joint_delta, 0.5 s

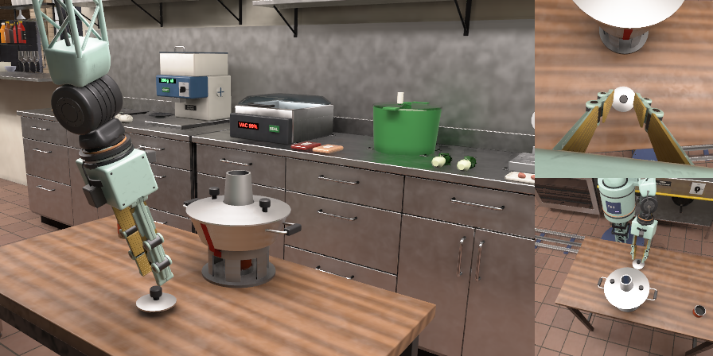R joints -34 35 127 -70 14 -68, 631 320 90, 31 -5 -95, -17 -99 0, 50. Torso joints 160. Camera 15 -427 494, 77 59 -23, 61 -79 1

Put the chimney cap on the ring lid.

R502511501454495545490
